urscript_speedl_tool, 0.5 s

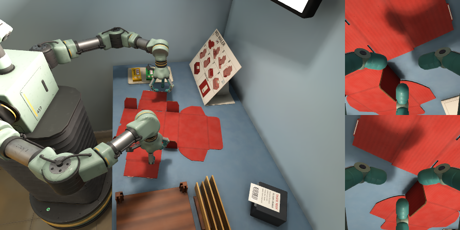R -38 784 496, 8 98 16, 5 -16 99, 44, tips 0 -30 133, 26 15 132, -26 15 132. L -15 784 900, 6 98 -17, 7 17 98, 44, tips 0 30 133, 26 -15 132, -26 -15 132. Base. Camera 870, 4 74 67, 100 -5 0

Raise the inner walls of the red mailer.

speedl(in_tool([0.088, -0.106, 0.069, 0.05, 0.07, 0.01]), a=5) # right
rq_move(163) # right
set_thumb([0.000, -0.004, 0.004]) # right
set_index([0.007, 0.004, 0.006]) # right
set_middle([-0.005, 0.004, 0.006]) # right
speedl(in_tool([0.086, 0.107, 0.070, -0.04, 0.07, -0.01]), a=5) # left
rq_move(162) # left
set_thumb([0.000, 0.005, 0.004]) # left
set_index([0.008, -0.004, 0.006]) # left
set_middle([-0.006, -0.004, 0.006]) # left
set_base([0.000, 0.000, 0.000])
